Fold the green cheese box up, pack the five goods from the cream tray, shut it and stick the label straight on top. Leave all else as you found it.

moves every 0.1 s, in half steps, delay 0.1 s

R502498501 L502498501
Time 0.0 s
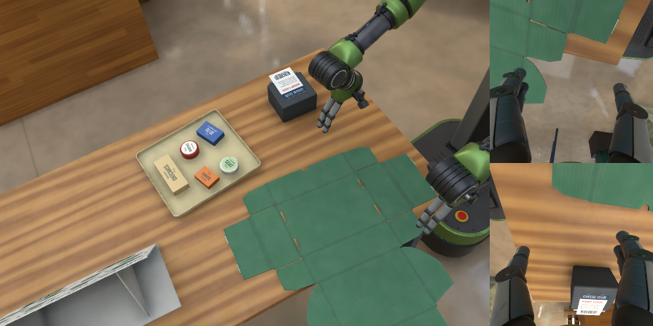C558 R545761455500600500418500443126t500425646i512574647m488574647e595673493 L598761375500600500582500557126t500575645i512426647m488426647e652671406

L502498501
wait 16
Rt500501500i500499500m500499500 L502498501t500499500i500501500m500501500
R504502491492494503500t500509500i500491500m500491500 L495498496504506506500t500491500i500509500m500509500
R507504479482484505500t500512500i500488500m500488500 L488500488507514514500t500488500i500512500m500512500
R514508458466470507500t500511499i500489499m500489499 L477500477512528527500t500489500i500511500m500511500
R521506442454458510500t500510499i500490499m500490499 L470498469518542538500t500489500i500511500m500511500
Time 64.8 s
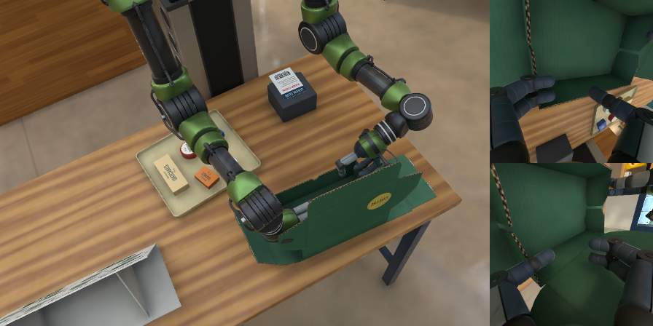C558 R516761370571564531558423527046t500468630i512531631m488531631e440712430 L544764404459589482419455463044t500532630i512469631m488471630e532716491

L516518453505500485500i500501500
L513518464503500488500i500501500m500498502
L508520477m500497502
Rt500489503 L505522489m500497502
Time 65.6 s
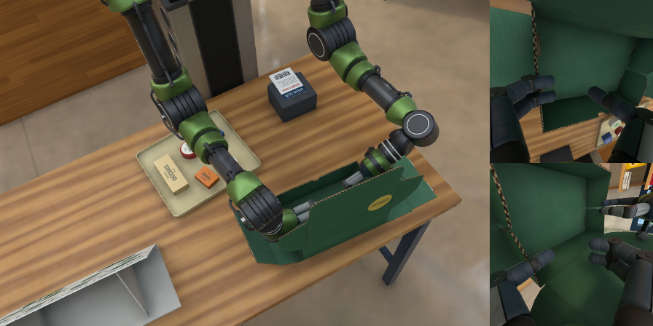C558 R516761370571564531558423528046t500468629i512531631m488531631e440712430 L549768394468594485414465462043t500532630i512470631m488473629e536713482

Rt500490503 Lm500493503
Lm500493504
R498514504 Lm500492504
R498496504 Li500498501
R494472504 Lm500491504
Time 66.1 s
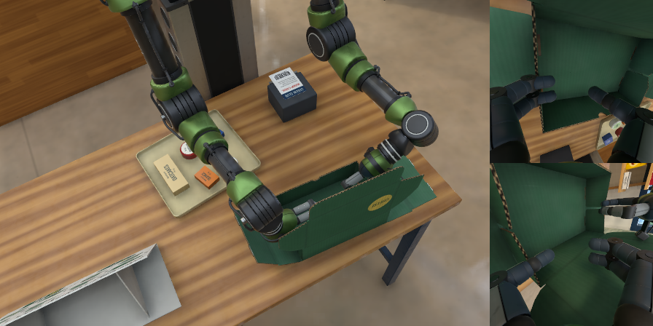C558 R516761370571564531557423527046t500468630i512531631m488531631e440712429 L549768394469594486414466462043t500532630i512470630m488472629e536713482

R474438504504504495500
R446410503t500496500 Lm500491504
R399408497t500507498 Lm500492504
R357428492501502498500t500509498 Li500497502
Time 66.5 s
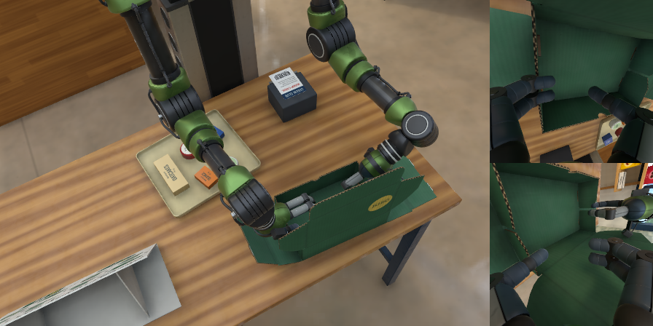C558 R511751371572562531557422525055t500459632i512531631m488531631e438713431 L548768394470594486414466461044t500532630i512471630m488470631e536713482

R336464485498500495500t500508498
R337498479492500492500 Li500497502m500492503
R339538478485498489500 Li500497501
R345572480479500489500
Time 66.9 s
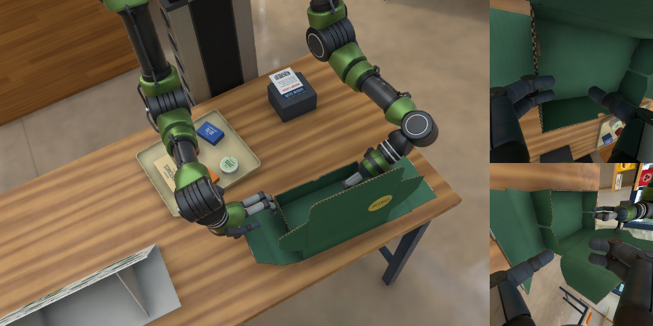C558 R485745368574560529554420527046t500468630i512531631m488531631e429715436 L548768394470594486414466462045t500532630i512470630m488470631e536713482

R370608489477500492500 Li500496502
R403630497482500496500
R452634505488500501500
R499618508
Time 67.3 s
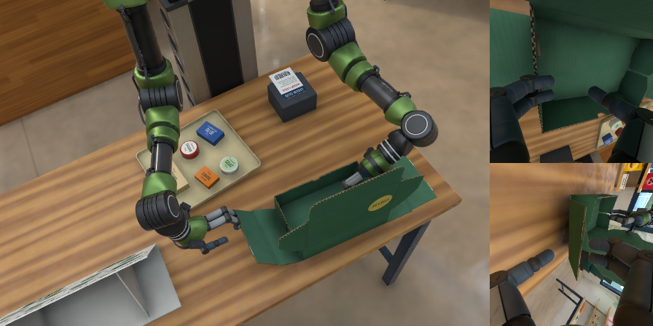C558 R465762365577559523550421535046t500468630i512531631m488531631e424717444 L548768394470594486414466462046t500532630i512469631m488469631e536713482

R555576509509500504500
R600532506522500505500 Lm500494502
R620492504528500506500
R620470509526500505500
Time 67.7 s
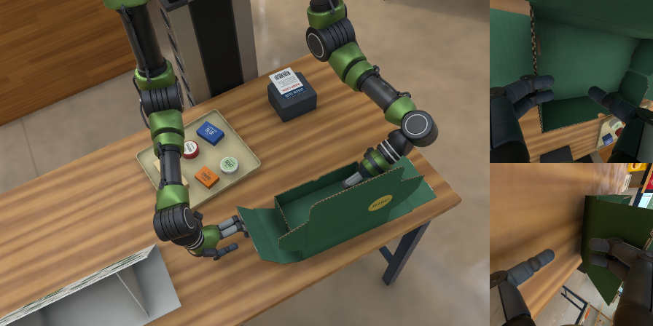C558 R474774367576559526551420531046t500468630i512531631m488531631e425717443 L548768394470594486414467462046t500532630i512469631m488469631e536713482

R611462520
R603462530 Li500497501
R595468537504500500500 Lm500495502
R587474536502500501500m500499500 Li500498501
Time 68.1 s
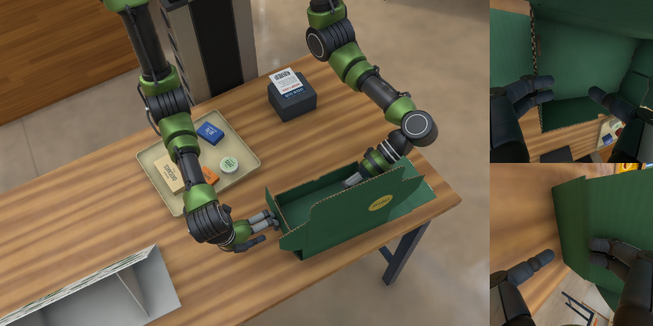C558 R492768370575558532553418523045t500468630i512531631m488531631e429716437 L548768394470594486414467461046t500532630i512469631m488469631e536713482

R571482531496500509500
R555490524490500522500
R537496516485500535500i500501501m500502501 Lm500496502
R524502510480500546500
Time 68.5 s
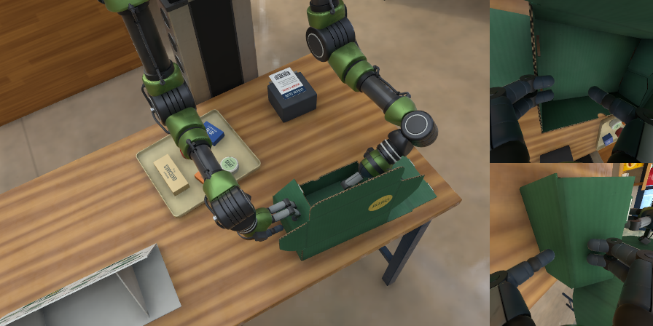C558 R503766375571563530558423525043t500468630i512529630m488528629e432716438 L548768394470594486414467462046t500532630i512469630m488469631e536713482

R516512507478500551500i500501502m500503502 Li500498502
R515522506478500551500i500502502m500503502 Lm500496502
R509532504481500544500 Lm500497502
R505538502485500535500m500502501
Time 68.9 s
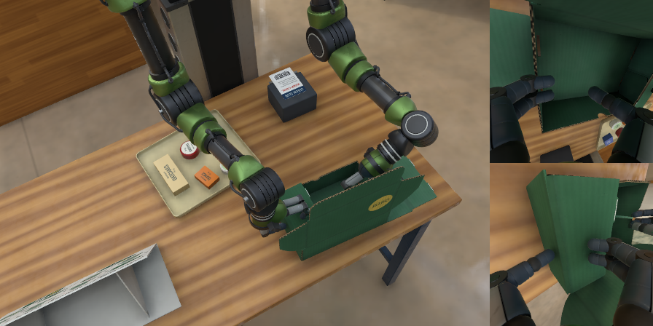C558 R505768376551583521576445533045t500468630i512530630m488531631e436715437 L548768394470594486414467462045t500532630i512470631m488469631e536713482

R499542502490500528500
R496540500491500525500m500499500
R496532500
R496520500495500511500
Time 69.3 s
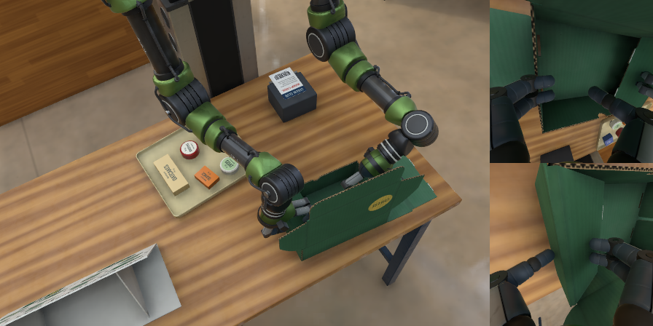C558 R506774376537591516584459536047t500468630i512532631m488532631e440714436 L549768394470594486414467462045t500532630i512470631m488470631e536713482

R496510500
Ri500499500m500498499
hold
Ri500498500
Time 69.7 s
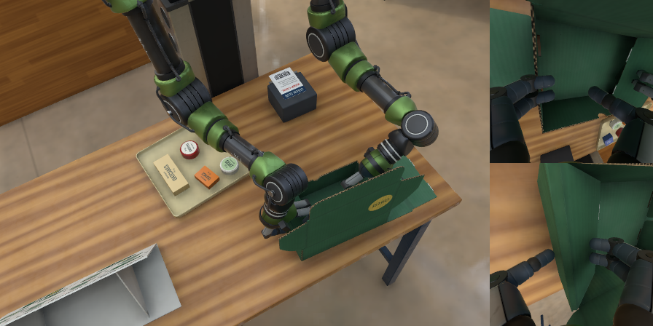C558 R505775375535593514585462537047t500468630i512532631m488532631e441714436 L549768394470594486414467462045t500532630i512470631m488470631e536713482

R496512500498500504500t500505500i500501500m500501500 Lm500495503
R496526500497500507500 Li500497501
R496534500494500513500t500505500
R494534499495500517500t500501500i500499500m500499500
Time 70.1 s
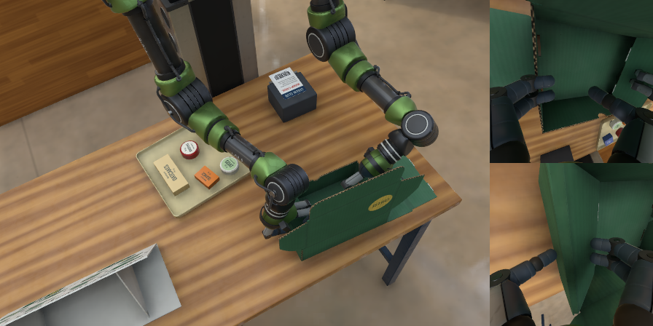C558 R505777375533594513586465537044t500472630i512533631m488533631e442714436 L549768394470594486414467462045t500532630i512470631m488470631e536713482

R490528498494500519500t500503498i500495499m500495499
R490522498492500518500
R489516495493500516500t500503499
R489512495494500515500t500503499i500496499m500496500
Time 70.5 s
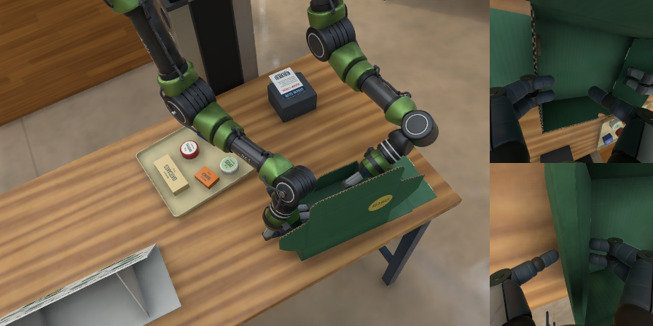C558 R504781375523597510589475538038t500475628i512530630m488530630e444713435 L549768394470594486414467462045t500532630i512470631m488470631e536713482

R489506495495500511500t500504499i500496499m500496500
R492504499497500507500t500504499i500496499m500495500 Lm500494503
Rt500504499i500496499m500495499
Rt500504499i500495499m500495499
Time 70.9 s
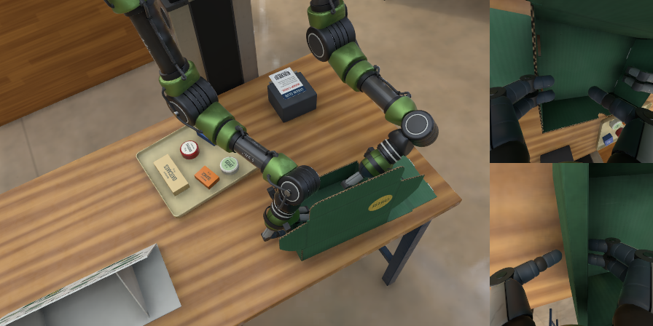C558 R502782374518598507590481539031t500479627i512527630m488527630e445713435 L549768394470594486414467462045t500532630i512470631m488470631e536713482

Rt500504499i500495499m500495499
R500500500t500504499i500495499m500494499 L500500500500500500500
Rt500504499i500494499m500494499
Rt500505499i500494499m500494499
